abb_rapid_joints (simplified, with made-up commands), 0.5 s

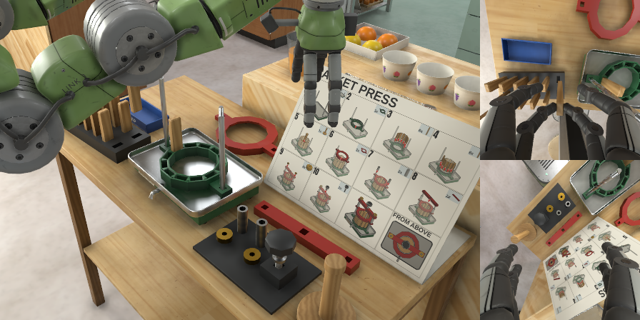R joints 15 21 84 12 112 157 47, 569 -330 344, 0 1 -100, 64 77 1, 126, tips 18 -74 147, 18 74 147, -18 74 147, -18 -74 147. L joints -1 -4 88 21 49 -132 143, 547 191 217, 1 0 -100, 6 -100 0, 53, tips 18 34 147, 18 -34 147, -18 -11 148, -18 12 148. Torso joints 747. Base. Camera -6 -782 728, 55 60 -58, 74 -67 1
T_ROB_R: MoveAbsJ [15.3,21.2,83.5,11.6,112.5,157.0,46.7], v10, fine, tool0;
T_ROB_R: g_MoveTo 126.1;
T_ROB_R: Set_thumb [18.4,-73.8,146.7];
T_ROB_R: Set_index [18.4,73.7,146.7];
T_ROB_R: Set_middle [-18.4,73.7,146.7];
T_ROB_R: Set_ring [-18.4,-73.7,146.7];
T_ROB_L: MoveAbsJ [-0.8,-4.0,88.0,21.3,48.6,-132.4,143.1], v10, fine, tool0;
T_ROB_L: g_MoveTo 52.6;
T_ROB_L: Set_thumb [18.5,34.3,146.7];
T_ROB_L: Set_index [18.4,-34.3,146.6];
T_ROB_L: Set_middle [-18.4,-10.8,148.3];
T_ROB_L: Set_ring [-18.4,11.7,148.1];
Set_torso [747.4];
Set_base [0.0,0.0,0.0];

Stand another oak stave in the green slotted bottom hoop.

T_ROB_R: MoveAbsJ [15.3,21.3,84.2,10.7,112.6,156.9,46.8], v10, fine, tool0;
T_ROB_R: Set_middle [-18.4,73.6,146.7];
T_ROB_L: MoveAbsJ [-9.5,22.7,63.2,16.4,45.6,-127.6,128.5], v300, fine, tool0;
T_ROB_L: g_MoveTo 53.1;
T_ROB_L: Set_index [18.4,-34.9,146.6];
T_ROB_L: Set_middle [-18.4,6.2,140.5];
T_ROB_L: Set_ring [-18.4,-5.6,140.3];
Set_torso [745.7];
Set_base [0.1,0.0,0.0];
